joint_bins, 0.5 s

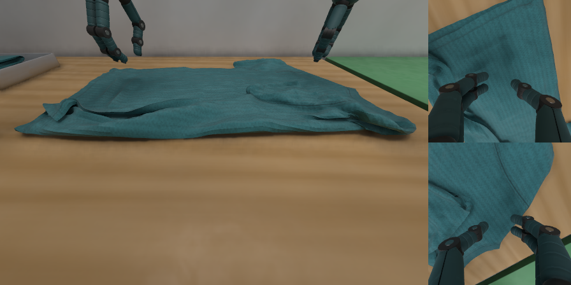R joints 80 49 -34 71 66 -103 63, 617 -263 76, 4 4 -100, 84 -54 1, 38, tips 0 -28 146, 12 27 147, -12 27 146. L joints 92 53 -58 84 -100 97 27, 578 196 84, 3 4 -100, 93 -37 2, 38, tips 0 28 145, 12 -27 147, -12 -27 147. Torso joints 421. Base. Head 0 42. Camera 185 0 160, 74 0 -67, 0 -100 0

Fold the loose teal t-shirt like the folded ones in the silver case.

134 117 133 110 117 137 169 76 128 128 128 128 128 128 128 128 128 134 128 121 101 121 120 45 77 128 128 128 128 128 128 128 128 128 128 128 128 128 128 128
